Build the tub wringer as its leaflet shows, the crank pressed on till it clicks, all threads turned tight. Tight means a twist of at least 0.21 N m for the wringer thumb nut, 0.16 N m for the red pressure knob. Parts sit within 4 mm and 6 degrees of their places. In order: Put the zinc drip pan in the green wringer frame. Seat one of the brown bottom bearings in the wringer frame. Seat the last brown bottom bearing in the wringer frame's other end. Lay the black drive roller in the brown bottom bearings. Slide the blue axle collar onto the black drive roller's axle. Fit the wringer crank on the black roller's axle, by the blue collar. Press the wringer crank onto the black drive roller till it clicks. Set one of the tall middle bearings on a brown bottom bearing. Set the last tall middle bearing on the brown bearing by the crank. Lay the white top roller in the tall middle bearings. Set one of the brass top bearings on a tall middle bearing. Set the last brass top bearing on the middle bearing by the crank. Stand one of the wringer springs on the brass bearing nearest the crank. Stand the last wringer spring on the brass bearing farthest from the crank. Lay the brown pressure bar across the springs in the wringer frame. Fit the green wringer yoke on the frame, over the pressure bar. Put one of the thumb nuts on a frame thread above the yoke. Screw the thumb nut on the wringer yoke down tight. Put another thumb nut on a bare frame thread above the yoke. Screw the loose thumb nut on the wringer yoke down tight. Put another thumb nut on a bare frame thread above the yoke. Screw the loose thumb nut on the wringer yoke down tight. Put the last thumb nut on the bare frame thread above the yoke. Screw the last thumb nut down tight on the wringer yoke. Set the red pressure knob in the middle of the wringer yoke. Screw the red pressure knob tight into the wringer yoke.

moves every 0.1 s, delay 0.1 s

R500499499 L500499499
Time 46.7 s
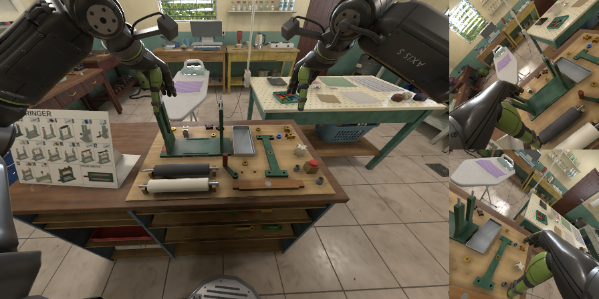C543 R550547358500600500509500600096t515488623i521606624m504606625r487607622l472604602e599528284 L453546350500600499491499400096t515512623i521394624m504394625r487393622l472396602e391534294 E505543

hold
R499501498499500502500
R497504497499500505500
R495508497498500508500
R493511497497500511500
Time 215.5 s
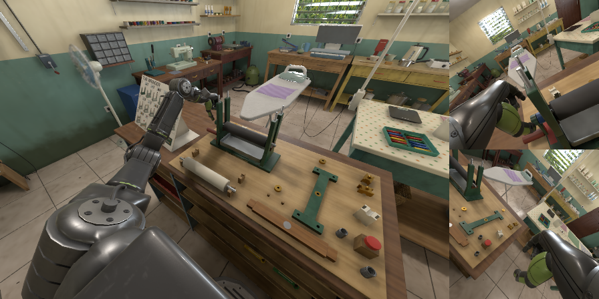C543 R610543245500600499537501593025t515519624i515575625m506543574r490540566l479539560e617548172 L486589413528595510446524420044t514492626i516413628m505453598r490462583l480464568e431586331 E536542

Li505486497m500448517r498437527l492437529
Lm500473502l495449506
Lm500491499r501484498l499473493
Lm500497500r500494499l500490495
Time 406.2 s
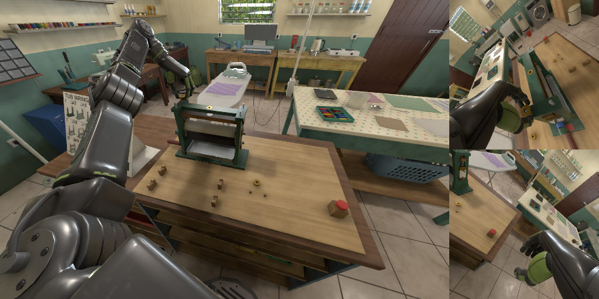C543 R608545256500600499527501596034t515522625i521572625m504571625r488572621l473574609e618540173 L453560397499600499400499509023t515473625i524436625m506433625r490457556l478458551e432535333 E530542

L501499499t500503500i500495500m500498500r500501501l500501501
Lr500500503l500500503
Lr500501504l500501504
L499499499500496500500r500501503l501503504
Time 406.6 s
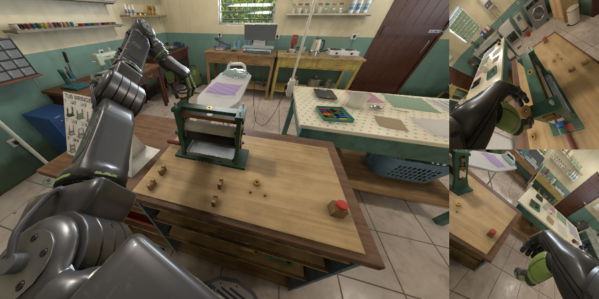C543 R608545256500600499527501596034t515522625i521572625m504571625r488572621l473574609e618540173 L453560397499600499400499509031t515476625i524430625m506430625r490457558l478459553e434534334 E530542

L499499499500488500500r500503504l501502505
L498499498500483500500r500502504
L498499498501481499500r500502503
L500498498501481499500r500500502l500500502
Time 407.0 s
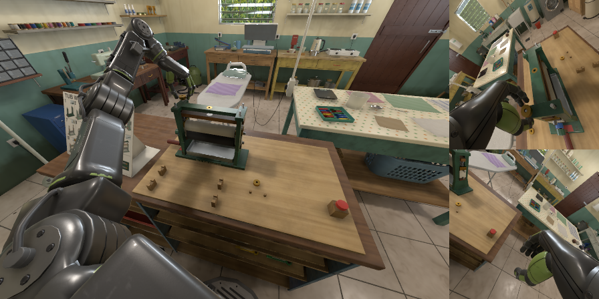C543 R608545256500600499527501596034t515522625i521572625m504571625r488572621l473574609e618540173 L453560397498600499400498491031t515476625i524430625m506430625r490460563l478461558e425541332 E530542

L501498498500481499500r500500502e476508490
L501499498500475500500
L500499498500461500500r500499501l501500500
L499499498500450500500
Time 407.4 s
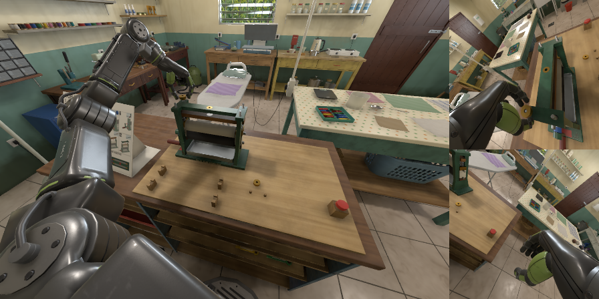C543 R608545256500600499527501596034t515522625i521572625m504571625r488572621l473574609e618540173 L453560396498600499410498456031t515476625i524430625m506430625r490460565l478461560e413545328 E530542

L500498498501446499500
L502498498501446499500
L502499498500444499500
L502499499500443500500t500494500i500505500m500505500
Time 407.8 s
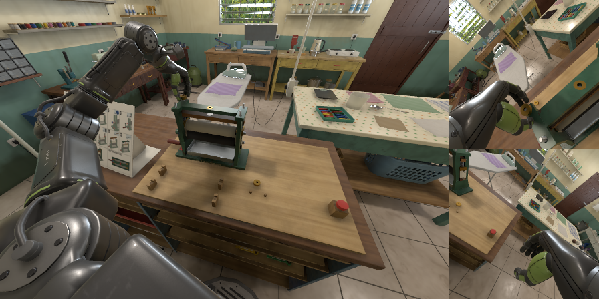C543 R608545256500600499527501596034t515522625i521572625m504571625r488572621l473574609e618540173 L453560396499600499469499405031t515476625i524430625m506430625r490460566l479461560e404548322 E530542

L502499500500442500500e524491515
L501498500500445500500t500494500i499505500m501500500
L500498499500464500500t500497499i499501499m500501499
L500499498500490501500t501490497i499504499m500505498r500500498l500500498
